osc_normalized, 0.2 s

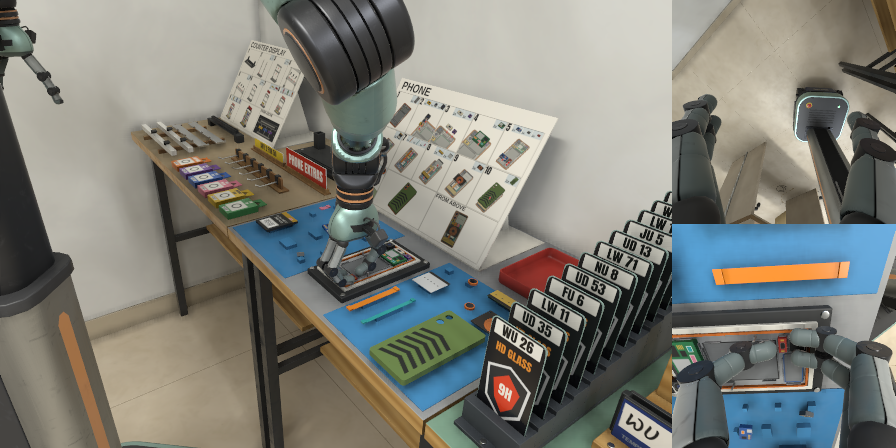R 183 -423 798, 2 1 -100, -66 76 0, 12, tips 0 -16 130, 12 13 131, -12 14 131. L 469 332 1028, 0 0 -100, 0 -100 0, 126, tips 0 75 145, 12 -74 147, -12 -74 147. Base. Camera -541 -486 1283, 88 11 -46, 12 -99 0

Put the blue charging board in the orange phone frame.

[0.003, 0.003, 0.006, 0.000, 0.000, 0.000, 0.80, 0.000, 0.000, 0.000, 0.000, 0.000, 0.000, 0.000, 0.000, 0.000, 0.000, 0.000, 0.000, 0.000, 0.000, 0.000, -1.00, 0.000, 0.000, 0.000, 0.000, 0.000, 0.000, 0.000, 0.000, 0.000, 0.000, 0.000, 0.000]
